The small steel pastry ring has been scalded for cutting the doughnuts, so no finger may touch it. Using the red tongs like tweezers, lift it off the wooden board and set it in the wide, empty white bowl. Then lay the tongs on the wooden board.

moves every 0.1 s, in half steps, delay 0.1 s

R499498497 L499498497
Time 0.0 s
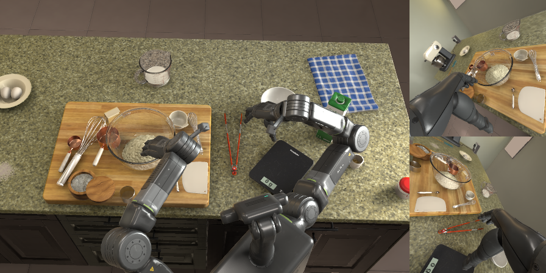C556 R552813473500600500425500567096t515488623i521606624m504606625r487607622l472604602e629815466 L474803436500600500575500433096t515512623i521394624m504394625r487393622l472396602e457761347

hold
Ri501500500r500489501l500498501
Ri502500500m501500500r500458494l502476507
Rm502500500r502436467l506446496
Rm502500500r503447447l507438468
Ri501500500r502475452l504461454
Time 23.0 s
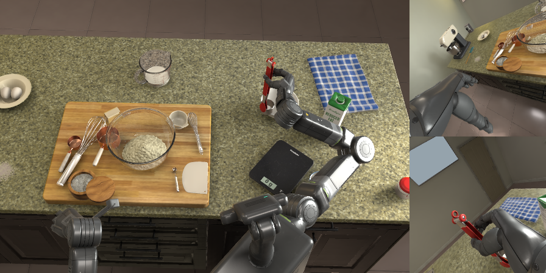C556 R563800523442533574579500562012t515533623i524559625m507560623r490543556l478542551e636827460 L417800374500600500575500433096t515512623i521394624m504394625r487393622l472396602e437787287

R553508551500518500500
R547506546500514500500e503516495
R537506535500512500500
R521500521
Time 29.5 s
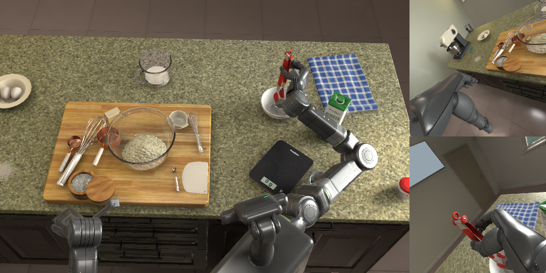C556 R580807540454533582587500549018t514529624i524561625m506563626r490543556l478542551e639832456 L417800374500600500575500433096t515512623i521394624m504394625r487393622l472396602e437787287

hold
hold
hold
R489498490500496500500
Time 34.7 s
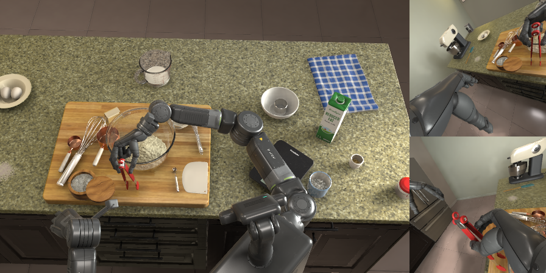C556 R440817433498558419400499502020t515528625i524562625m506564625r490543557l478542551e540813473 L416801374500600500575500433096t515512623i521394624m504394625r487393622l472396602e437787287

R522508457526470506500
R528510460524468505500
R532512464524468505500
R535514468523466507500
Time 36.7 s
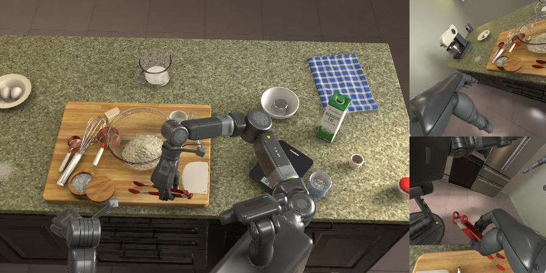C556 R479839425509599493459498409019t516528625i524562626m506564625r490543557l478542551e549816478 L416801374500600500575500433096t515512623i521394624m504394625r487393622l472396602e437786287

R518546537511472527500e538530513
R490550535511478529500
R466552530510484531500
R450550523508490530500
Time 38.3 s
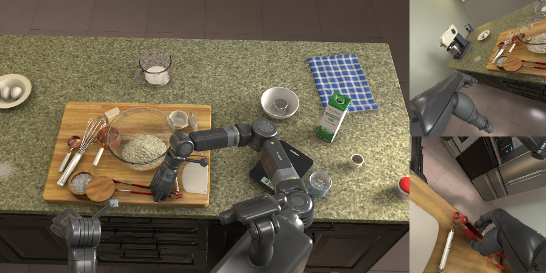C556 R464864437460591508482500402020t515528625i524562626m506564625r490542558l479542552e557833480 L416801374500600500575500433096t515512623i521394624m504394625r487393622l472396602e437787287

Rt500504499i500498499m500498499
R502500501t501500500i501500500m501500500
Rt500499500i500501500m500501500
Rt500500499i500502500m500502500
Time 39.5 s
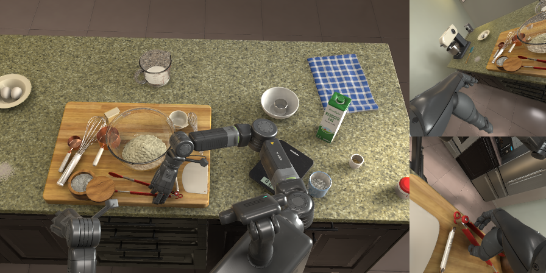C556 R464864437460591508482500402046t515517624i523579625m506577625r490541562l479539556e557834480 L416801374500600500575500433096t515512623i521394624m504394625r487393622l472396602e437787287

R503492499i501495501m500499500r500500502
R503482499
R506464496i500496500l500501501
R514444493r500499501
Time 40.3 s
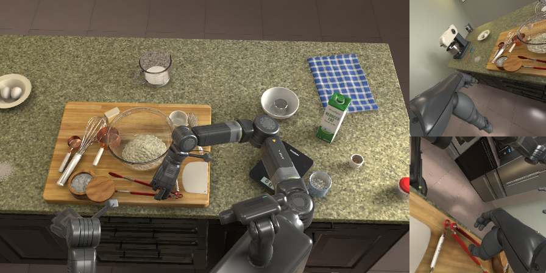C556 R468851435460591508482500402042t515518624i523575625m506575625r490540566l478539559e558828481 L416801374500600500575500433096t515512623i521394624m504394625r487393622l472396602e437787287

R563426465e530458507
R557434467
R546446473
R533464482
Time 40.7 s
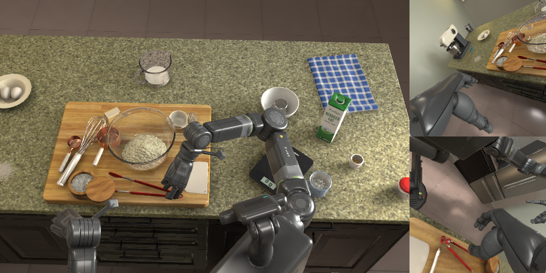C556 R479836428459591508482500402042t515518624i523575625m506575625r490540566l478539559e563819482 L416801374500600500575500433096t515512623i521394624m504394625r487393622l472396602e437787287

R519480489
R509490495
hold
R502498501
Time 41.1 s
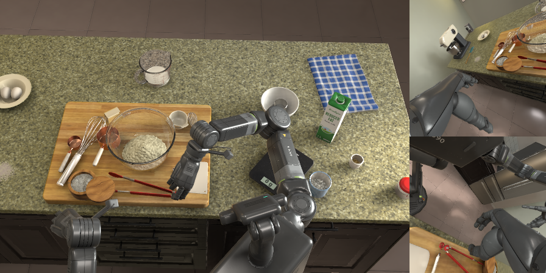C556 R484832426460591508482500402042t515518624i523575625m506575625r490540566l478539559e565817482 L416801374500600500575500433096t515512623i521394624m504394625r487393622l472396602e437787287

hold
hold
hold
R504498500
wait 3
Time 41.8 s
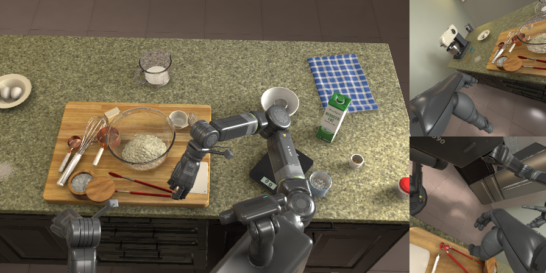C556 R484831426460591508482500402042t515518624i523575625m506575625r490540566l478539559e565817482 L416801374500600500575500433096t515512623i521394624m504394625r487393622l472396602e437787287

hold
hold
hold
hold
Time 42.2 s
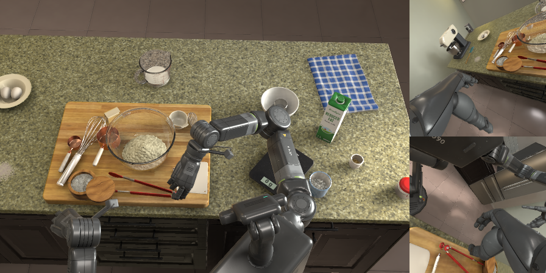C556 R484831426460591508482500402042t515518624i523575625m506575625r490540566l478539559e565817482 L416801374500600500575500433096t515512623i521394624m504394625r487393622l472396602e437787287

hold
hold
hold
hold
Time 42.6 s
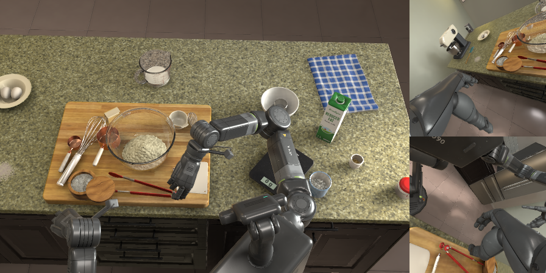C556 R484831426460591508482500402042t515518624i523575625m506575625r490540566l478539559e565817482 L416801374500600500575500433096t515512623i521394624m504394625r487393622l472396602e437787287

done
